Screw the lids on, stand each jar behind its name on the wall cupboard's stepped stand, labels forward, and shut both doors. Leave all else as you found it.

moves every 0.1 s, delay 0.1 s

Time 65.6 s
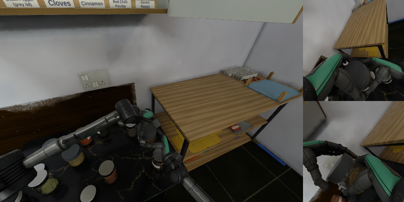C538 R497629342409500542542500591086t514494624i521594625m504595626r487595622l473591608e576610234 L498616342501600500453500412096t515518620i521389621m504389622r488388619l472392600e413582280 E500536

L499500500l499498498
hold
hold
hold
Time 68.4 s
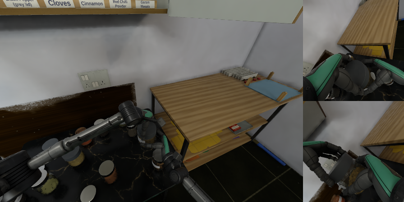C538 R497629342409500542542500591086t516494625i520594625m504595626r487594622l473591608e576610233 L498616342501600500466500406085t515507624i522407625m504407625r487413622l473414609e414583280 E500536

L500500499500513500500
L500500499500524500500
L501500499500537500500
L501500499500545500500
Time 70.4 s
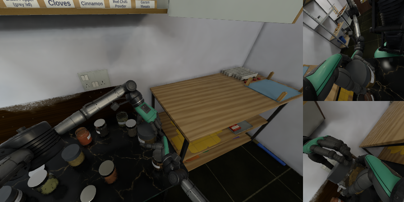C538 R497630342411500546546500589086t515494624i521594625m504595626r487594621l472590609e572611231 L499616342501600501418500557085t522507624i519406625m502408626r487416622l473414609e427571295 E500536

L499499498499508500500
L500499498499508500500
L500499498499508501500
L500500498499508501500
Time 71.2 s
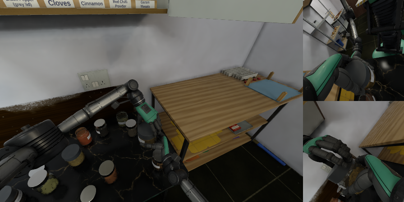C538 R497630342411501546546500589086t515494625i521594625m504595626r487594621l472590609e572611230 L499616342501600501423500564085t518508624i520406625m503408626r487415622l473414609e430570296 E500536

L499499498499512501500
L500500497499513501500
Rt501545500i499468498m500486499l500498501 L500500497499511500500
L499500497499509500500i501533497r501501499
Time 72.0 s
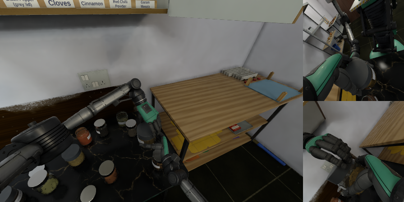C538 R497630342411500546546500589086t514493624i521593625m504594626r488594621l472589609e572611230 L499616342502600500432501574082t508506624i521407625m503410626r488415622l473414609e433569297 E500536

hold
Rt504545500r500493501 Lt496455500r500499500
hold
hold
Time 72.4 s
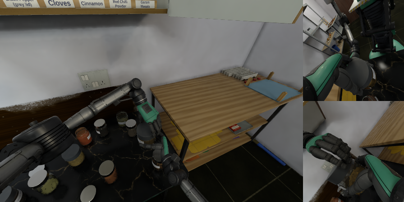C538 R497630342411500546546499589086t514493624i521593625m504594626r488594621l472589609e572611231 L499616342502600500434501575083t511507624i521406625m503410626r487418621l473414609e434569298 E500536

L498500496500507501500
L498500496500509501500t495455500r500502500
Rt505545500i498470498 L498500497499510501500
L499500497499510501500
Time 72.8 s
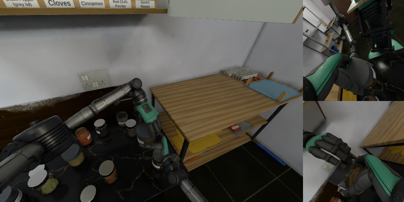C538 R496630342411500546546499589086t514492624i521593625m504593625r488594622l472589609e572611231 L499616342502600501437500577083t514507624i520406625m503411626r488418621l473414609e434568298 E500536

Lm503513498r500498500
hold
Rt506546501m500488500
Lr500502500
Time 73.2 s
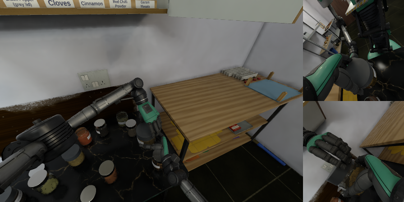C538 R496630342411500545545499589086t514492624i521592625m504593625r487593622l472589609e572611231 L499616342502600501440501580082t513506624i520407625m503412626r488416621l473414609e436568298 E500536

L498500497499505501500
L498500497499507501500
L498500497499509501500r500498500
L498500497500509502500t500459500m501510499
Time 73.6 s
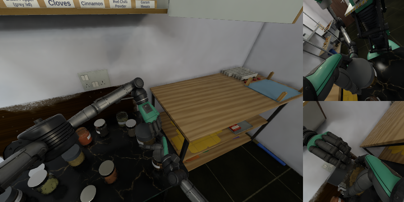C538 R496630341411500545545499589086t513491624i521592625m504593626r487593622l473589609e573611231 L499616342502600500441501581077t508503625i521408625m504414625r488418621l473414609e437568299 E500536

Rt509547501i499472498l500499500 L498501497500508502500t504460500i500532497
Lt504460500r500502500
hold
Rt510547501 Lt503460500m501508499
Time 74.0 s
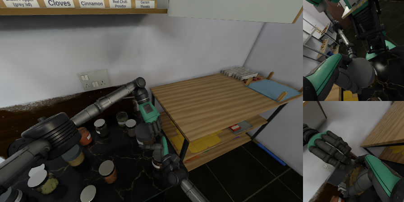C538 R496630341410500544544498590086t513491623i521591626m504593626r488593622l472589609e573611232 L499616342502600500447501585075t509502625i520408625m504415625r488417621l473414609e439567299 E500536

Lt504460500r500498500
hold
L497501497499499501500
L497501497499495501500t504460500r500502500
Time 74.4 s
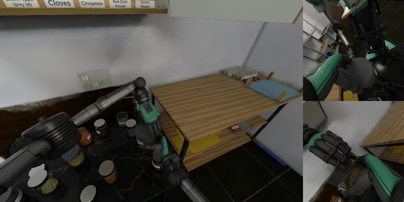C538 R496630341410500544544498590086t513491623i521591626m504592626r488593622l472588609e574610232 L499616342502600500448501585075t511503625i520408625m504415625r488416621l473414609e439567299 E500536

Rt511547501m499489499r499494500 L497501497500493501500e490501499
L497501498500493501500
Lt508460500m500508499r500498500
hold
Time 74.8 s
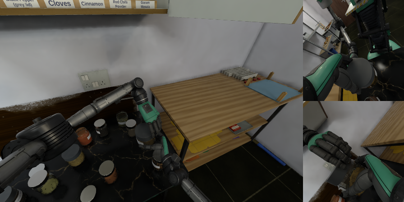C538 R496630341409500542542498591086t514491624i521591626m504592626r487593622l472588609e575610233 L499616342502600500439501580075t506502625i521408625m505415626r488418621l473414609e436567299 E500536

Lt512460501i499532497
Rt511548501 Lt513460500r500502500
R500499500500500500500
hold
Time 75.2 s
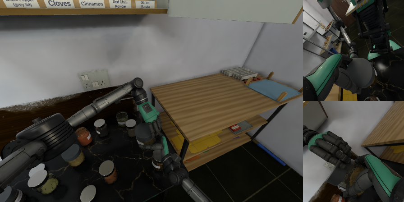C538 R496630341409500542542498591086t514491624i521591626m504592626r487593622l472588609e576610233 L499616342502600500440501580075t508502625i521408625m504415626r488417621l473414609e436567299 E500536

R501499501 Lt513460500i499533497r500498500
hold
Rt508540502i499476499m500491500
Rt503517503i499490500m500496500r500498500 Lt512460499i499534496m499508499r500502500
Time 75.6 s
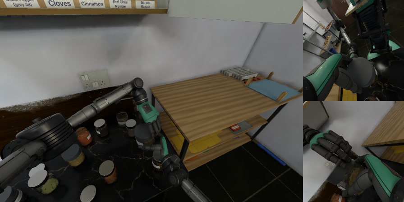C538 R495630340409500541541497591086t516491624i520591626m503592626r487592622l472588609e576610234 L499616342502600500440501580074t510501625i521408625m504415626r488416621l473414609e436567299 E500536

Rt500500499i500501500m500501500r500501500
Rt501499499l500501500 L499501498500498501500
Rt503500500i500503500m500502500r500502500l500502500 Lt510461499i498535496m500506499r500498500
Rt503500500i500503500m500503500r500503500l500503499 L499500499
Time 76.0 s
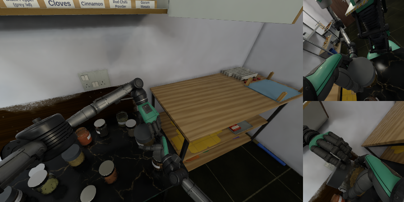C538 R496630341409500541541497591090t514487622i520592626m503593626r487593622l472589609e576610234 L498616342501600500440501580073t516501626i521408625m503417625r488418622l473414609e436567299 E500536

Rt503497498i500506500m500506500r500505500l500504498
Rt502491494i500515496m500516497r501513498l500513494 Lt504461499r500502500
Rt505487491i501515495m500516496r501516497l500514493
Rt501488492i501511496m501511497l499516491 Lt500461499m501504500
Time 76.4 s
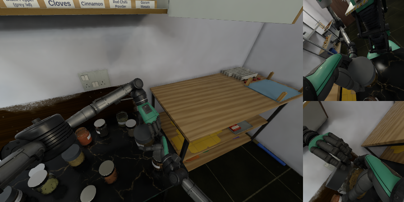C538 R496629341409500542542498591096t516480618i520604624m503605624r487604621l473597606e576610233 L498617341501600500440501580073t520501626i520408625m503417625r488417622l473414609e436567298 E500536

Rt498496498r500506498 Lt499461499r500498500
Rt499501502l499508495
Rt500505504 Lt498461499i500535496
Rt500504503l499504497 Lr500502500
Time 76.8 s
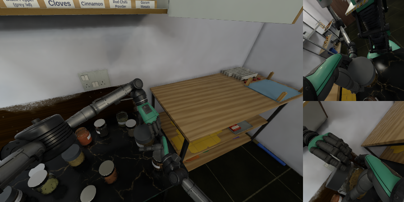C538 R496630341409500542542498591096t515475616i521612621m504612622r487613618l472608600e575610233 L498617341501600500439501579073t518501626i520408625m503417626r488416622l473414609e435568298 E500536

Rt501502501
Rt501502501
Rt500503501 Lt500461499i500535496m501505499r500498500
Rt499503502
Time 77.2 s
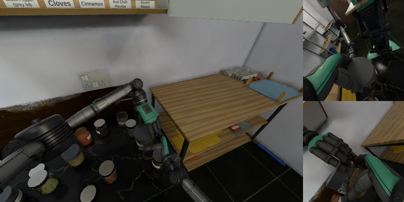C538 R496630341409500542542498591096t516479618i521612621m504612622r487613618l472608600e575610233 L498617341501600500439501579073t515500626i521407625m503416626r488418622l473414609e435568298 E500536

Rt499502501
Lr500502500
Rt500501500
hold
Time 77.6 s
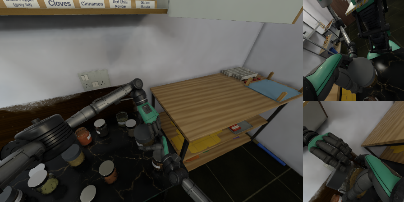C538 R496630341409500542542498591096t515482620i521612621m504612622r487613618l472608600e575610233 L498617341501600500439501579073t512500626i522408625m504416625r488417622l473414609e435568298 E500536

Lt504461499r500498500
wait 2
L502499498506500505500t505461499r500502500
L504499496513500511500
L504498496512500510500
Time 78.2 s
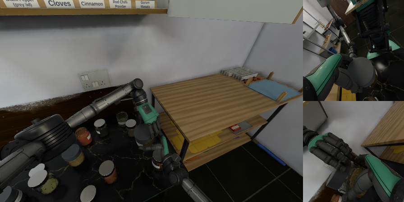C538 R496630341409500542542498591096t515482620i521612621m504612622r487613618l472608600e575610233 L498617341498600502439497579073t513500626i522408625m504416625r488417622l473414609e435567298 E500536

Lt505461499i497535496r500498500
L500499500501500501500
L500499500
Lt504465495i500532495m500507498r500506499l500503500
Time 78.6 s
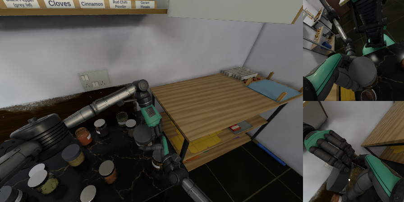C538 R496630341409500542542498591096t515482620i521612621m504612622r487613618l472608600e575610233 L499617341490599513440483578063t515494627i520412626m504420625r488417622l473414609e433567298 E500536

hold
Lt503465495i501534495m500505499r500506500
Lt503464494i500534494r500503500l500502500
Lt503467495i500533495m501502500r500500501
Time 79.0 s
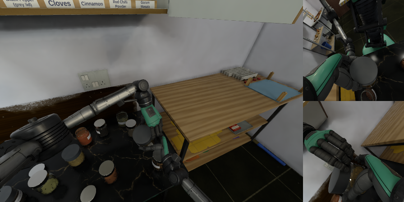C538 R496630341409500542542498591096t515482620i521612621m504612622r487613618l472608600e575610233 L499617341490599513440483578060t515494626i521412626m504425624r488423621l473417609e433567298 E500536

Lt503469496i499532495r500497501
Lt503471497i499526497m500500501
Lt503476498i499523498m500499501
Lt502480499i499521498m500498500r500501499
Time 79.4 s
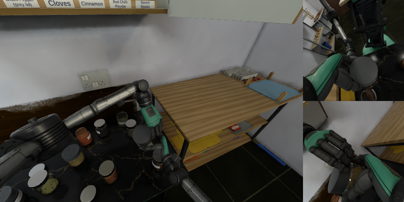C538 R496630341409500542542498591096t515482620i521612621m504612622r487613618l472608600e575610233 L499617341490599513440483578060t514494626i521412626m504425624r488421622l473418609e433567298 E500536

Lt502482499i499520498m500498500r500502499
Lt502486500i499518499
Li499519499r500502500l500502500
Lt502487500i500518499
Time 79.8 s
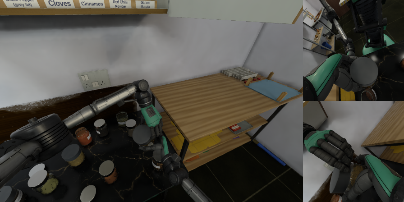C538 R496630341409500542542498591096t515482620i521612621m504612622r487613618l472608600e575610233 L499617341490599513440483578062t514496626i521413626m504423624r488423621l473418609e433567298 E500536

Lt501488500i500519499r500502500
Li500518499r500500501
Lt501488500i499515499r500499500
Lt501488500i499512499
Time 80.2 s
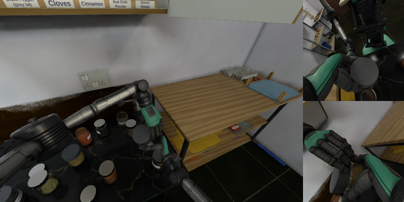C538 R496630341409500542542498591096t515482620i521612621m504612622r487613618l472608600e575610233 L499617341490599513440483578064t515498625i521415626m504423624r488424621l473420609e433567298 E500536

Lt501490500i500511499m500499500
R500500501503500499500 Lt501492500i500510499m500498500
R500501503507500497500 Lt501494500i500508499
R499502504512500494500 Lt501496501i500506500m500498501
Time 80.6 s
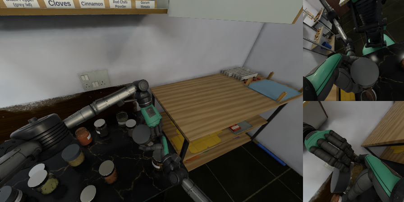C538 R496630341409500542542497591096t515482620i521612621m504612622r487613618l472608600e576610234 L499617341490599513440483578065t514499625i521415626m504422624r488423621l473420609e433567298 E500536

R496503503516500493500 Lt500501499i500490500m500491501r500488500l500492500
R494504501516500493500 Ll500489499
R496503500511500495500 Li500493500r500491500l500492499
Lm500498500
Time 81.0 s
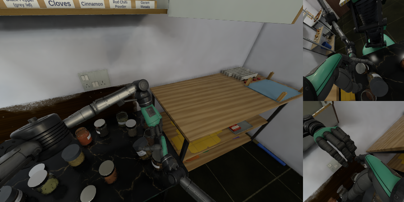C538 R494631343409500542541475588096t515482620i521612621m504612622r487613618l472608600e576609241 L499617341490599513440483578065t515494624i521414625m504414625r488414621l473412609e433567298 E500536

hold
hold
hold
hold
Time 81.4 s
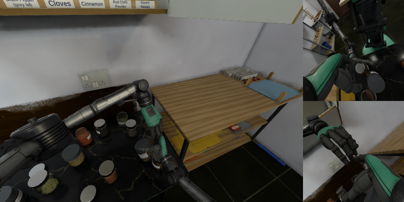C538 R494631343409500542540471587096t515482620i521612621m504612622r487613618l472608600e576609242 L499617341490599513440483578067t515495624i521412625m504412625r487411621l473409609e433567299 E500536

hold
hold
hold
hold
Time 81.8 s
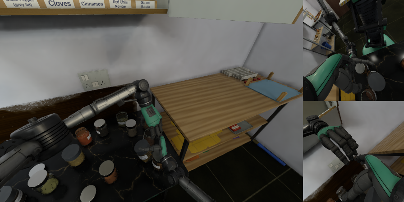C538 R494631343409500542540471587096t515482620i521612621m504612622r487613618l472608600e576609242 L499617341490599513440483578067t515495624i521412625m504412625r487411621l473409609e433567298 E500536

hold
R506497498497500499500t500498499i500502499m500502499r500502499l500504497 L496495500500496499500t500503501i500497500m500497500r500497500l500497499
R513493495493501498500 L492490500500492498500t500509501i500491500m500491500r500491500l500493497
R524488490488502496500m500502499 L487486499499485497500t500513500i500487500m500486500r500489500l499489495
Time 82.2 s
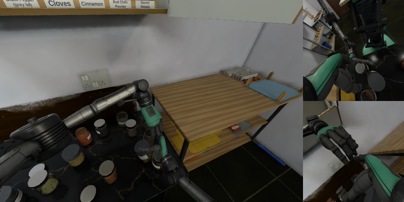C538 R495631342409501542540472587096t515481619i521612621m504613622r487613618l472609599e577609241 L499616341490599513439483577069t515496624i521411626m504411625r487410621l473409608e432567298 E500536

R532484485484502495500 L483485499499479496500t500515498i500485498m500484499r500487499l499488493
R537481483482501495500 L482486500499473496500t500515494i500486494m500484495r500484496l500487492
R536481483482501495500 L484490501499469496500i500491495m500489496r500487496l500491494
R529486486486501496500 L488499502499467497500i500494497
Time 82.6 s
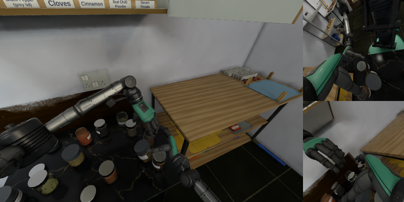C538 R507626337411516542541488591096t515480619i521614620m504614621r487615617l472611598e580608223 L493610341492599509419488557096t515513622i521393624m504392624r487393620l473397603e421568294 E500536

R520492491491502497500 L492506503499467498500l499495496
R510497496496501499500 L496512504499467498500i500496497l499497498
L499516505498466498500i500496497e483506485
R500500500500500500500 L500518505498466498500i500496497l499496497
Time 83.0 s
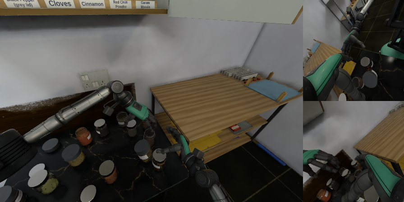C538 R517622333412526541542500591096t515480619i521614620m504614621r487615617l472611598e573608211 L489612342492600504401492514096t515519619i521391623m504387622r487386617l473392600e412572287 E500536

L500519505497467498500
L500520504497467498500
L499521505497467498500
L499522505496467497500
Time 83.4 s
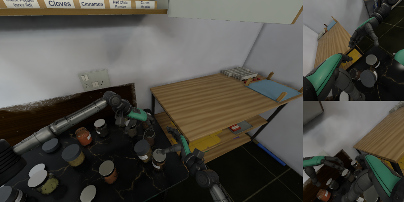C538 R517622333413526541542500591096t515480619i521614620m504614621r487615617l472611598e573608211 L489620344495600497406494466096t515519619i520391623m504387622r487386617l472391599e407575282 E500536

L499522505496467497500
L498521505496466497500
L498521505495467497500
L498521505495467496500
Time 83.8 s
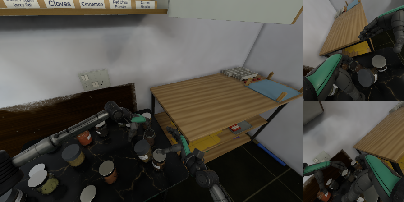C538 R516622333412526541542500591096t515480619i521614620m504614621r487615617l472611598e573608211 L489629346502599490432494427096t515519619i520391623m504387622r487386617l472390599e407580278 E500536

L498521504495467496500
L498521503495467496500
L497521503495467497500
L497521503494467497500
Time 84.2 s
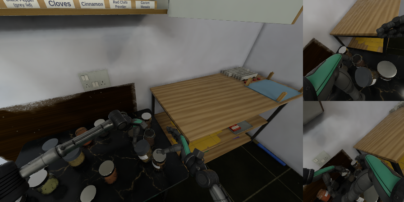C538 R516622333412526541542500591096t515480619i521614620m504614621r487615617l472611598e573608211 L488637347512598486466491406096t515519619i520391623m504387622r487386617l472390598e410586274 E500536

L497520502494467496500
L498517501495470497500
L498514501496475498500e512509498
L498510501498482498500l500499499
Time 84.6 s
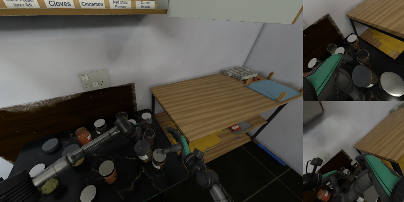C538 R516622333412526541542500591096t515480619i521614620m504614621r487615617l472611598e573608211 L488646348525596486516482403096t515519619i520391623m504387622r487386617l472390598e417593271 E500536

L498507500499488499500
L499503500499494500500
Ll499497498
L501500500
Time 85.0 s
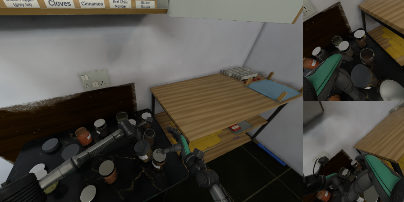C538 R516622333412526541542500591096t515480619i521614620m504614621r487615617l472611598e573608211 L487649349529595489534479408096t515519619i520391623m504387622r487386617l472391599e419595271 E500536

Ll499498498
hold
hold
L498505501498500497500
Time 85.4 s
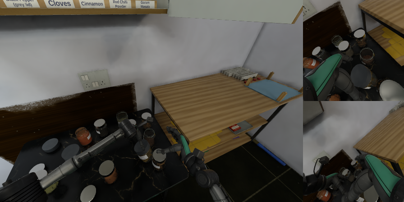C538 R516622333412526541542500591096t515480619i521614620m504614621r487615617l472611598e573608211 L487649349529595489534479408096t515519619i520391623m504387622r487386617l471389597e420595271 E500536

L497511503497500495500l500500501
L497520503495501493500
L499526503495501492500
L502528500496500494500
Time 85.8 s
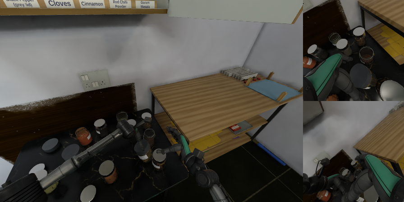C538 R516622333412526541542500591096t515480619i521614620m504614621r487615617l472611598e573608211 L487653349534593485532473409096t515519619i521391623m504387622r487386617l471389597e420595271 E500536

L506525498498500497500
L507518497
L504510498
L502504499
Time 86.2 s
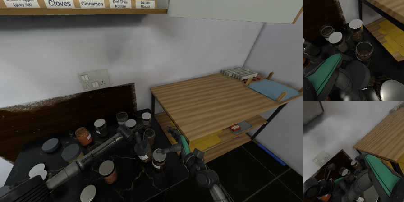C538 R516622333413526541542500591096t515480619i521614620m504614621r487615617l472611598e573608211 L489663349540590481530467410096t515519619i520391623m504387622r487386617l471389598e423597270 E500536

hold
L500500500
hold
Lt500498502i501504502m500503502r500502502l500502501
Lt500493504i500511503m500509504r500508504l501507505
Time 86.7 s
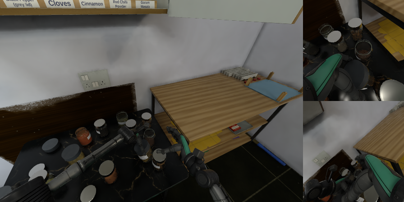C538 R516622333412526541542500591096t515480619i521614620m504614621r487615617l472611598e573608211 L489665348540590481530468410096t515519619i521391623m504387622r487386617l471389598e424597270 E500536

Lt500489505i500514502m500513503r500512504l501510506
Lt500488504i500507501m500512502r500512502l501509506
Lt500489502i500497500m500511501r500511501l500507504
Lt500503499m500512500r500512500
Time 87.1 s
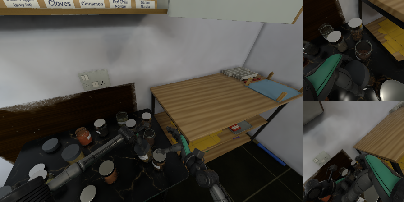C538 R516622333412526541542500591096t515480619i521614620m504614621r487615617l472611598e573608211 L489665348540590481530468410092t515509624i521402625m504401625r487400622l472400604e424597270 E500536

Lt500491502i500514501m500502500r500506500l500505502
Lt500470503i500523501m500506500
Lt501451500i500526500m500509500
Li499523501m500510500
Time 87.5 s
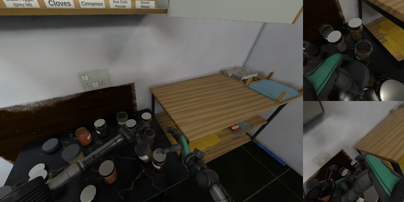C538 R516622333412526541542500591096t515480619i521614620m504614621r487615617l472611598e573608211 L489665348539590481530468410086t516506625i521405626m504404625r487408622l472406607e424597270 E500536

Lt501452499i499529499m501517499r500503500l500503501
Lt501455499i499531499r500507500l500504502
Li499531498m501518498
hold
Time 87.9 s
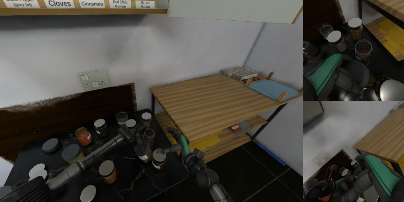C538 R516622333412526541542500591096t515480619i521614620m504614621r487615617l472611598e573608211 L489665348539590481530468410084t515504625i522404625m504404626r487408622l472408608e424597270 E500536

hold
hold
L500499501t501453499i498529499r501506500
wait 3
L499496501
